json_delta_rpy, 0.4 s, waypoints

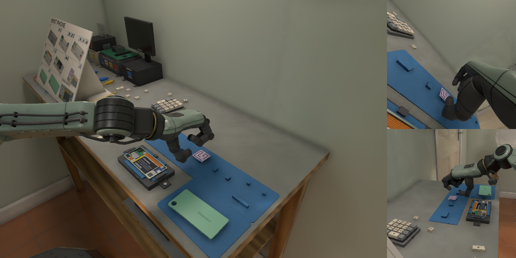R 473 -361 39, 30 -28 -91, 92 -16 35, 21, tips 22 28 129, 23 85 131, 8 53 89, -13 48 80. Camera 40 -660 461, 67 48 -56, 58 -82 -2

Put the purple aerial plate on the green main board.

{"arm": {"position": {"x": 9.4, "y": -8.6, "z": -32.7}, "rotation": {"roll": 18.4, "pitch": 16.4, "yaw": 3.1}, "thumb": {"thumb_x": -0.1, "thumb_y": -0.1, "thumb_z": -0.3}, "index": {"index_x": -0.4, "index_y": -0.3, "index_z": 0.3}, "middle": {"middle_x": 0.0, "middle_y": 0.0, "middle_z": 0.1}, "ring": {"ring_x": 0.0, "ring_y": -0.1, "ring_z": 0.0}}}
